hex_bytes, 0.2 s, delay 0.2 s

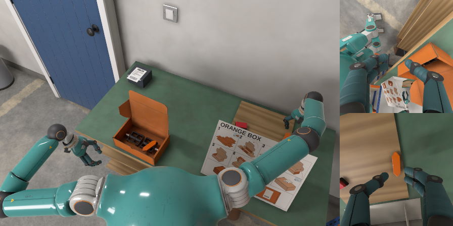R 645 1061 728, 0 100 -1, 81 0 -59, 33, tips 0 -26 145, 12 24 146, -12 25 147. L -323 1030 548, 50 87 1, 1 -2 100, 36, tips 0 27 146, 12 -26 146, -12 -26 146. Base. Camera 1161, 1 79 62, 100 -1 0

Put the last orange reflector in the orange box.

7FE81594E8017FE7C6B3A8007E8800800826801800818801800800800800800800B78800800800800800800800800800800800800
